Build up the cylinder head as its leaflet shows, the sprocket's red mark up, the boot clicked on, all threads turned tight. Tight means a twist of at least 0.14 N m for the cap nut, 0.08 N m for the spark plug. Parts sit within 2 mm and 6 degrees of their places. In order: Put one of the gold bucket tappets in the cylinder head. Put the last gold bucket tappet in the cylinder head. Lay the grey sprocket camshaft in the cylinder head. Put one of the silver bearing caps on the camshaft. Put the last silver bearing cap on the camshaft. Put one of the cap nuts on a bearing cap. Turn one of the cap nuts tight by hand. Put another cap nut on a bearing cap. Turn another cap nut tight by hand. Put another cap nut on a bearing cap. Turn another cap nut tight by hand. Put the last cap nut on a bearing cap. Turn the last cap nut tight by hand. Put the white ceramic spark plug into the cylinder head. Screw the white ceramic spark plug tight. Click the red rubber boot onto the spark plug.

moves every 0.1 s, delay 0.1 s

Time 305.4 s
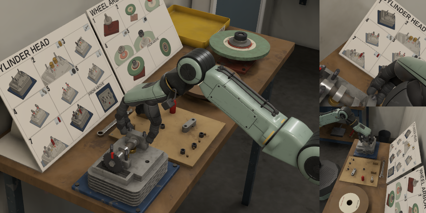C533 R497702527496600501414496551049t520521649i531592650m508587650r487551568e596670469

Rt500507499i499493499
Rt500502500i500498500m500499500
Rt500499500i500501500m500501500
hold
Rt500499500i500501500m500502500
Ri500501500
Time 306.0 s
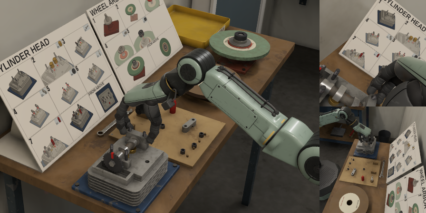C533 R497702527496600501414496551053t520519649i531594650m508588650r487551568e596670469

Rt500497500i500503500m500504500
Rt500494500i499506500m500509500r500499503
Rt500492500i499508500m500512500r500498507
Rt500493500r500497508
Ri500502500r500499507
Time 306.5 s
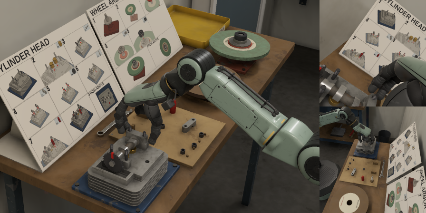C533 R497702527496600501414496551068t520513649i530601650m508599650r487549573e596670469

Rr500500505
Rr500500503
hold
Rr500500501
Rt500501500
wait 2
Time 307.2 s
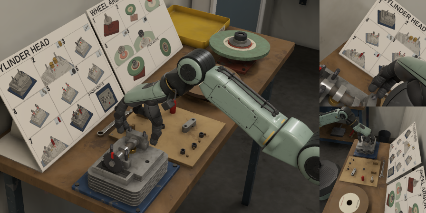C533 R497702527496600501414496551073t520510649i531602650m508601650r487549580e596670469

R503493503500504500500
R506487508500508500500
R510491514499513501500
R513499518499517500500
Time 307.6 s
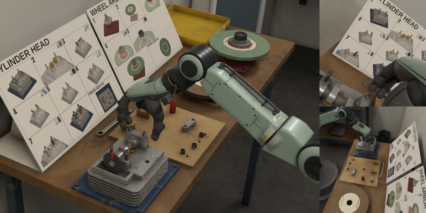C533 R500698530495600501420495560072t520511649i531602650m508601650r487549580e597670469

R514503519499518500500
R514504520499519500500
R515505520500519500500
R515505519500519500500
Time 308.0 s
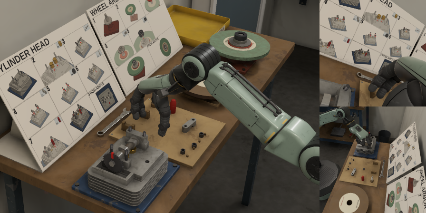C533 R506700538495600500438497579072t520511649i531602650m508601650r487549580e597670469

R515506519499519500500
R514506519499518500500
R514505519500518500500
R514505520500519500500
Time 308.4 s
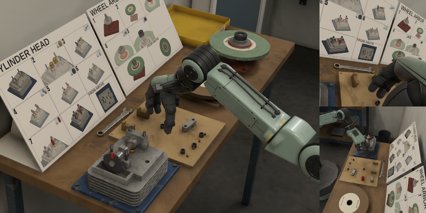C533 R513702546494600500463498593072t520511649i531602650m508601650r487549580e597670469

R514506519500519500500
R514505519500518500500
R514505519499518500500
R515505519499519501500
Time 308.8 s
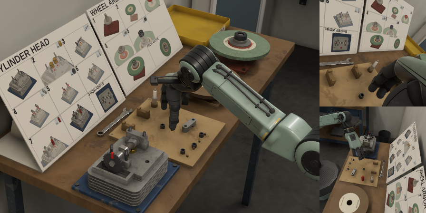C533 R520705555494600501495499600072t520511649i531602650m508601650r487549580e595669473

R515506519500519501500
R514505519500518500500
R514505519500518500500
R514506519500519500500
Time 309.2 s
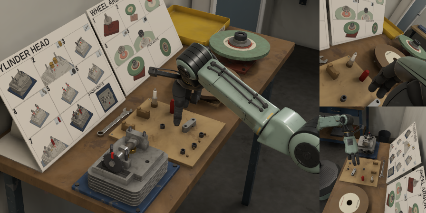C533 R526707563493600502520499598072t520511649i531602650m508601650r487549580e593668476

R514507519500519501500
R514508518500518501500
R513510516500518500500
R510513514500517500500
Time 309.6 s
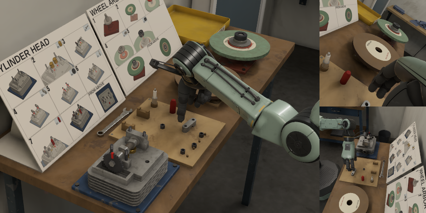C533 R533711572492600504551500586072t520511649i531602650m508601650r487549580e589664482

R505514508501511500500
R502513502
R500508499500500500500
R500502499
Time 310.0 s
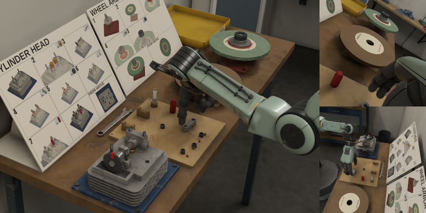C533 R535717574493600505559500581072t520511649i531602650m508601650r487549580e587663484

hold
hold
R499506501
R499513501
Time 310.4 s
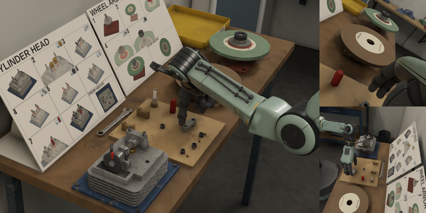C533 R535717574492600505559500581072t520511649i531602650m508601650r487549580e587663484

R500515501
R500514500
R500512500
R500509500
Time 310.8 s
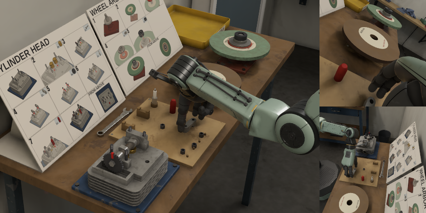C533 R535723574493600505559500581072t520511649i531602650m508601650r487549580e587663485

R500504500
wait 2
Rm500498500
Rt500504500i500497500m500495500
hold
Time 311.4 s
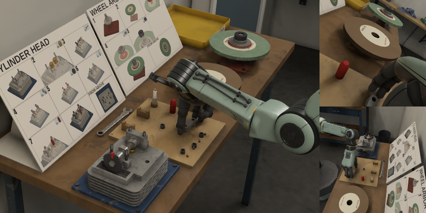C533 R535725574493600505559500581072t520511649i531602650m508601650r487549580e587663485

Ri500497500m500495500
Rt500503500i500496500m500495500
Rt500503500m500495500
Rt500504500i500496500m500495500
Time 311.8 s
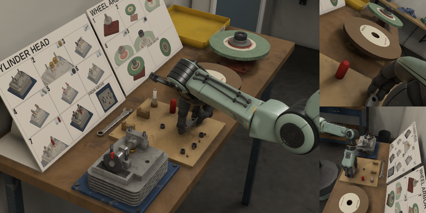C533 R534725574493600505559500581063t520515649i531598650m508594650r487549580e587663485

Rt500504500i500495500m500495500
Rt500504500i500494500m500495500
Rt500504500i500494500m500495500
Rt500500499i500499500m501495500
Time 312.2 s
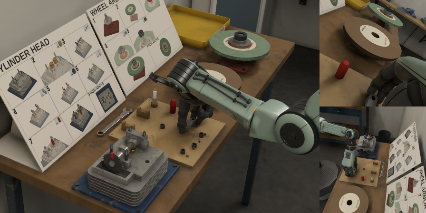C533 R534725574493600505559500581053t520519649i531593651m508588650r487549580e587663485

Ri500500499m501495499
Rm500494499
Rm500494500
hold
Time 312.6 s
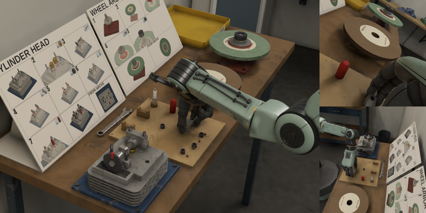C533 R534725574493600505559500581051t520517648i531592650m508582650r487549580e587663485

Rm500495500
Rm500494499
hold
Rm500495500
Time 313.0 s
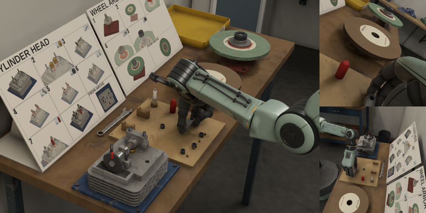C533 R534725574493600505559500581048t520517648i531592650m508577650r487549580e587663485

Rm500496500
Rm500495500
Rm500495500
Rm500495500
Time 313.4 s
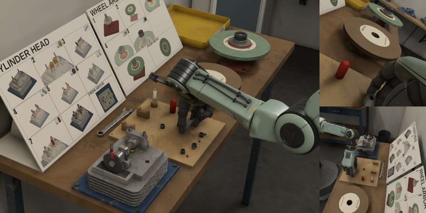C533 R534725574493600505559500581046t520517648i531593650m508572650r487549580e587663485

Rm500494499
Rm500494499
Rm500495499
Rt500506500i500498500m500501500
